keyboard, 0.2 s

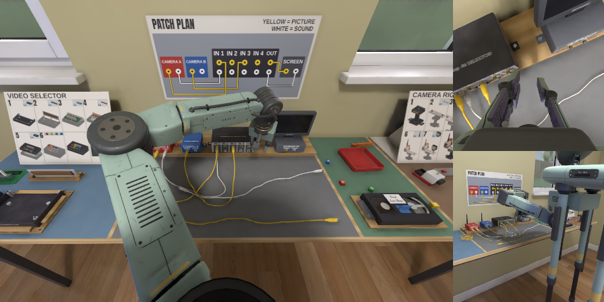R 135 448 550, 10 92 38, 92 6 -38, 33. Base. Head 0 41. Camera 551, 0 66 76, 100 0 0

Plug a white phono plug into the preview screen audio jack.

> d44 r1 s7 i3 e7 j1
